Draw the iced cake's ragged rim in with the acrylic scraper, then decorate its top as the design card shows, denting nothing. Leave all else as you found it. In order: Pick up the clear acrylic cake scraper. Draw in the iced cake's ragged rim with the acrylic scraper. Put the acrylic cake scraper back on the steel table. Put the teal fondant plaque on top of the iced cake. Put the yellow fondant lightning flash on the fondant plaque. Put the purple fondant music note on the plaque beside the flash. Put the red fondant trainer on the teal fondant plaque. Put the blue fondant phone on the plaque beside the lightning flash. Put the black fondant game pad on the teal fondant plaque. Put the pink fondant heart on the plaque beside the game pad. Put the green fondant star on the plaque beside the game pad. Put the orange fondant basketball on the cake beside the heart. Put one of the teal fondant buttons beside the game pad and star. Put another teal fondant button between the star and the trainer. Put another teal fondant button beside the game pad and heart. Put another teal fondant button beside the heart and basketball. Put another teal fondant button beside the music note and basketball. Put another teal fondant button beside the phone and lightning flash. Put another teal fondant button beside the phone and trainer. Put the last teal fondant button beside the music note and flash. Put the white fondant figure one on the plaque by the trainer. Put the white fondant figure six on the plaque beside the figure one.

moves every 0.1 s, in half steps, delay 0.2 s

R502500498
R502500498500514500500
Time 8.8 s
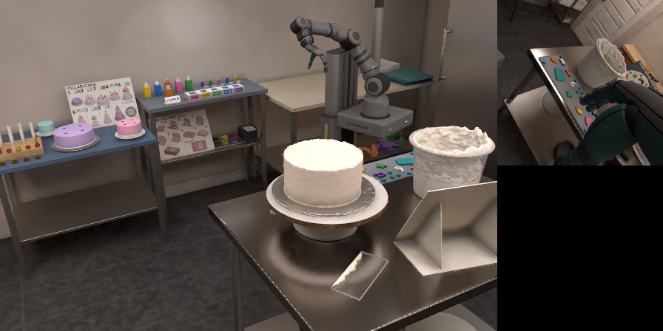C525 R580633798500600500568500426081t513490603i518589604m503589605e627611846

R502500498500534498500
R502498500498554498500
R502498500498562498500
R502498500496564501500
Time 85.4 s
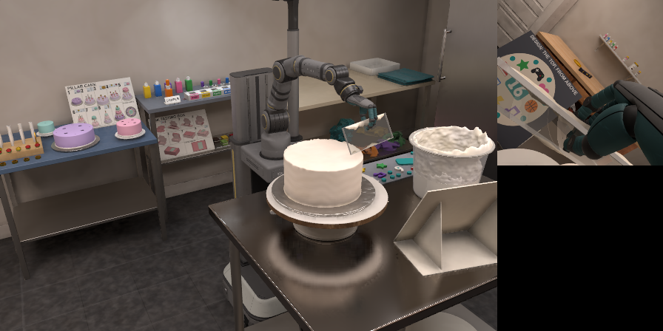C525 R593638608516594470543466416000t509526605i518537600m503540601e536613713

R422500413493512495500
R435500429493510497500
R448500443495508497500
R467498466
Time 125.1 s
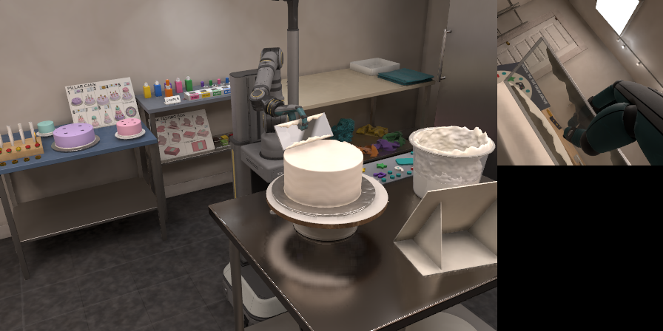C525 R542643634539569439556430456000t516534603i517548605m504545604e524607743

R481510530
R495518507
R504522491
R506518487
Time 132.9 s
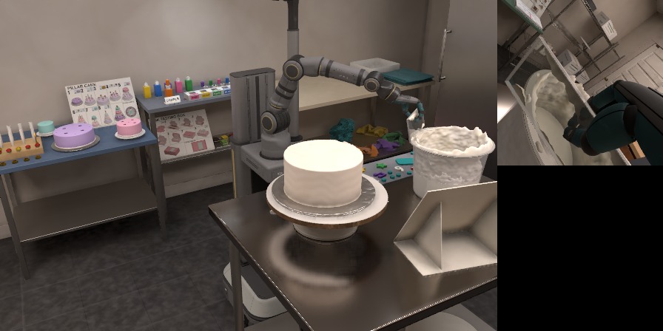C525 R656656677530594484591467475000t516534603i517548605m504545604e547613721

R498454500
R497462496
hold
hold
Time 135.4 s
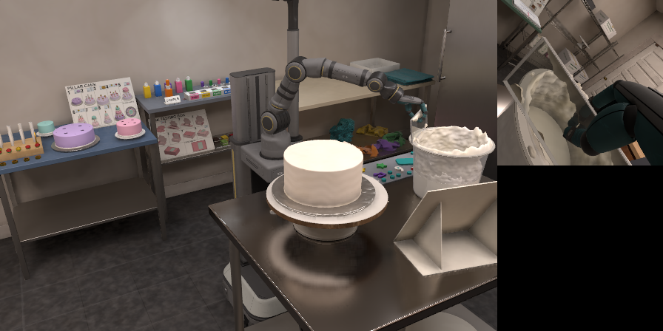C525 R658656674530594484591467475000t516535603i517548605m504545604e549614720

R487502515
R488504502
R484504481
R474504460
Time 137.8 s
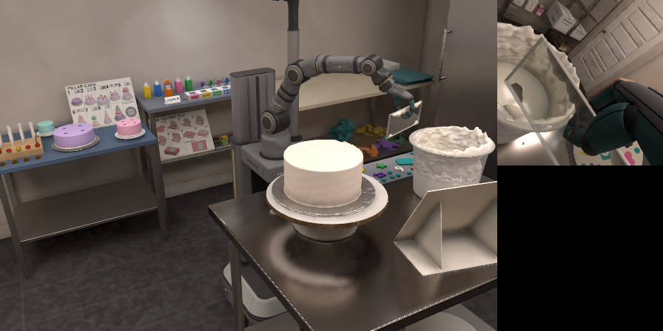C525 R633643649509599494583489445000t516535603i517548605m504545604e548616714

R334480474480568494500
R335486488472568493500
R340492503460566494500
R350498513453562497500
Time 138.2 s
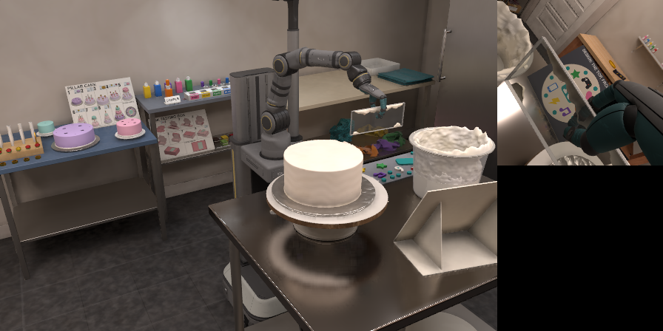C525 R606638642507599485553484417000t516535603i517548605m504545604e537609725

R370504521443556501500
R390510524438550506500
R416516527435540513500
R440518524438532514500
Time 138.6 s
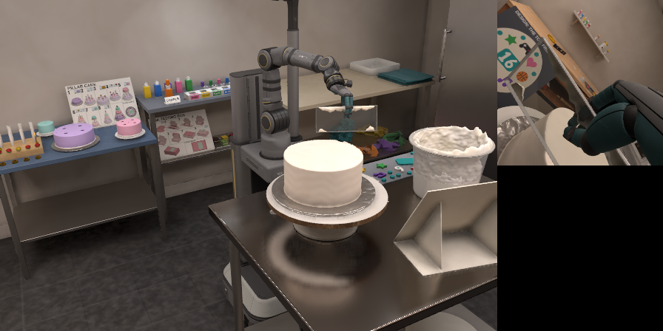C525 R580638643498590456519457412000t516535603i517548605m504545604e523607744

R465514517458518512500
R485508509479508506500
R496502501494502503500
hold
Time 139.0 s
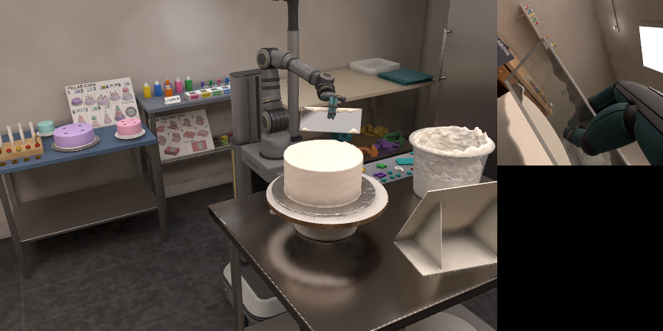C525 R569639646483570431509431428000t516535603i517548605m504545604e522610756

hold
R500514500500500502500
R502524500499500504500
R501532496
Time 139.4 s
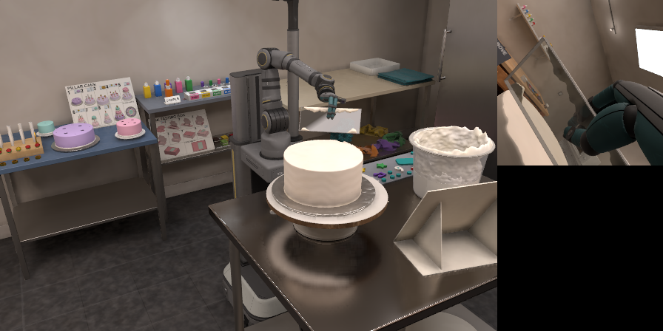C525 R569640646482569430509430429000t516535603i517548605m504545604e522610756

R498528490
R495524487
R495518487
R495514485
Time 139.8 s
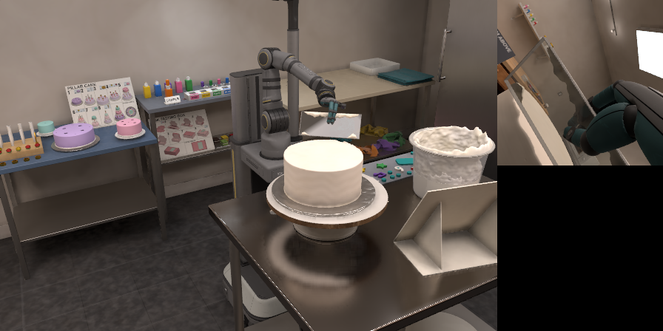C525 R569645646480568430510430429000t516535603i517548605m504545604e523609755

R494512479
R491508473
R490504467
R488502460
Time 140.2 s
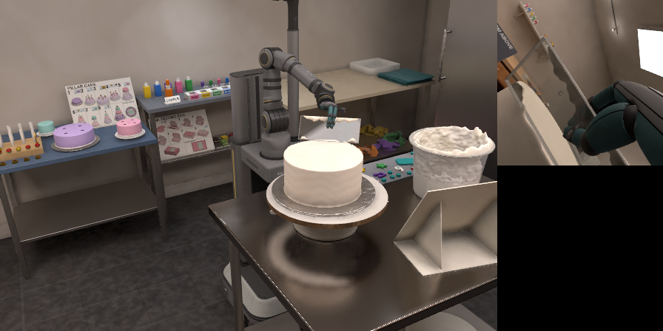C525 R568647643480568430510430429000t516535603i517548605m504545604e524609752

R484500452
R484500450
R485498454
R486490460
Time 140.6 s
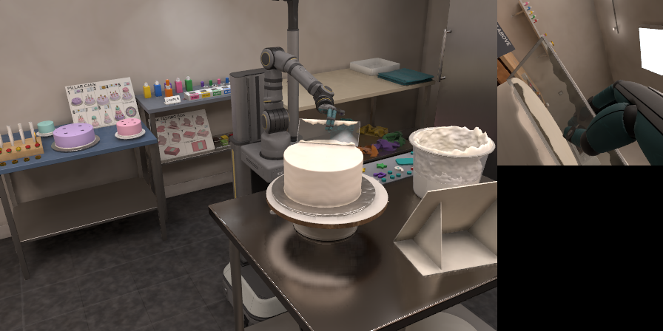C525 R566648636480568430510430429000t516535603i517548605m504545604e526608748

R490480471
R500474500
R510478531
R518482560
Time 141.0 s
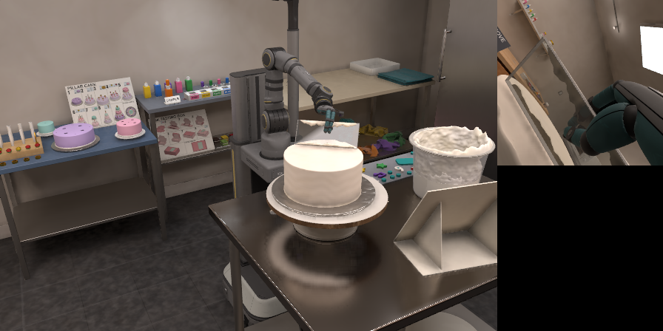C525 R564646630480568430510430429000t516535603i517548605m504545604e527607744

R522488573
R522494573
R518502562
R510510533
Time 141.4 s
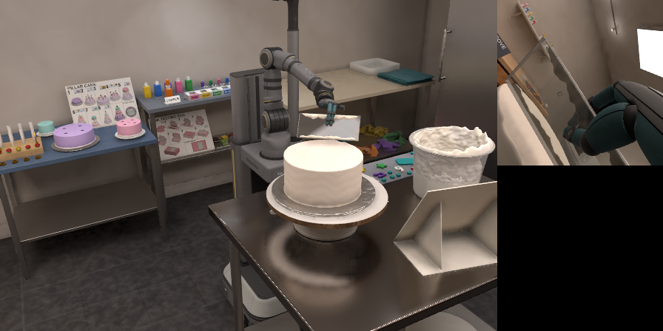C525 R567643640481568429510430430000t516535603i517548605m504545604e525608751

R503518506
R498520490
R495518487
R495514485
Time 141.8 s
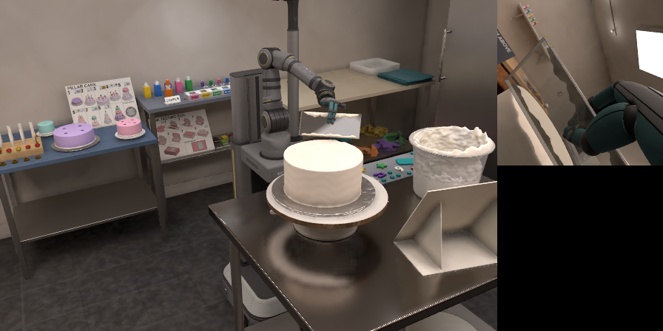C525 R569645646480568429510430429000t516535603i517548605m504545604e523609755

R492512479
R490508471
R489502465
R488502460
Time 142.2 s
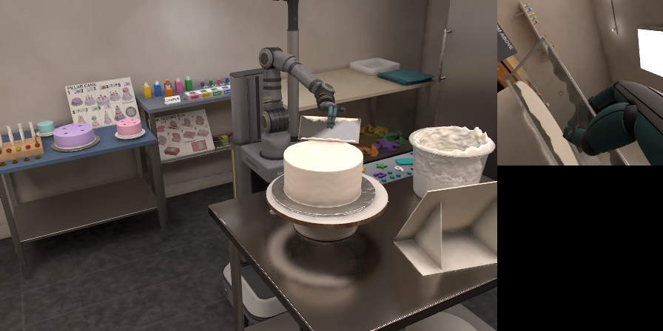C525 R568647643480568430510430429000t516535603i517548605m504545604e524609752

R485502454
R484502452
R485498454
R488490460
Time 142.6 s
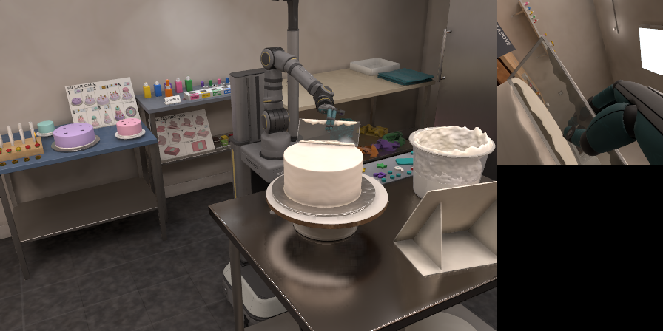C525 R566648636480568430510430429000t516535603i517548605m504545604e526608748

R490480467
R494480479
hold
hold
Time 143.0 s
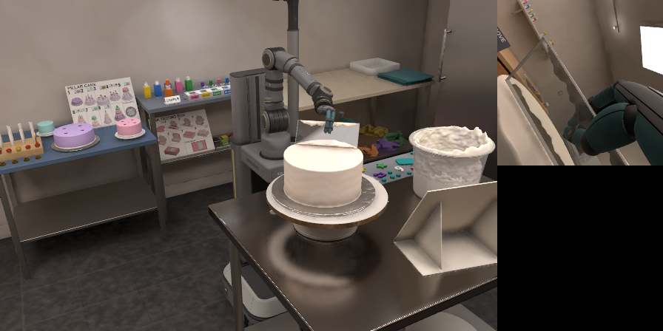C525 R564646629480568430510430429000t516535603i517548605m504545604e527607744

hold
hold
hold
R500498500
R500500500
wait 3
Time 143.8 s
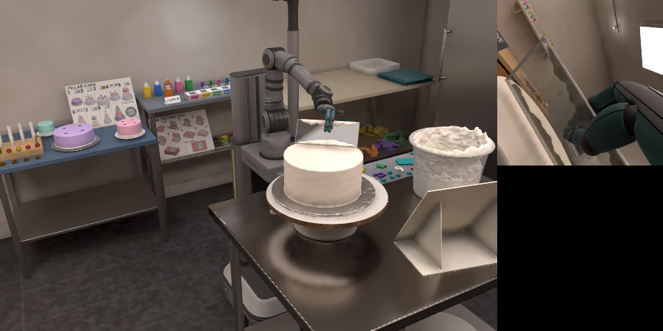C525 R564645629480568430510430429000t516534603i517548605m504545604e527607744

R520492510500512500500
R543488524500524500500
R573486539500536500500
R582490545500542500500
R580496543500542500500
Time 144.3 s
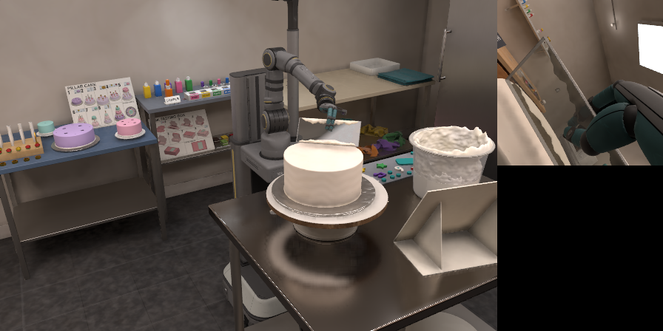C525 R566644631476568431506430429000t516535603i517548605m504545604e528607742

R566502536500536500500
R538512519500524500500
R511518502
R495520493
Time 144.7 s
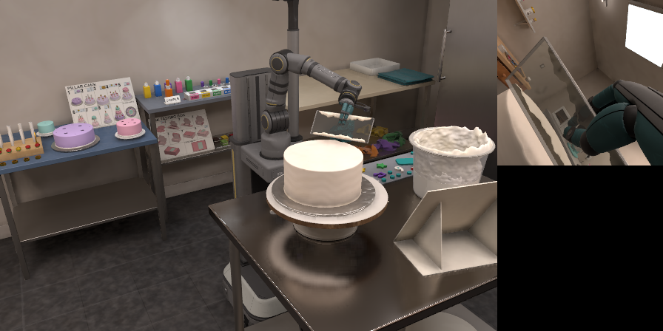C525 R580643638461568438489430430000t516535603i517548605m504545604e535608729

R490518490
R489514486
R488510482
R483506477
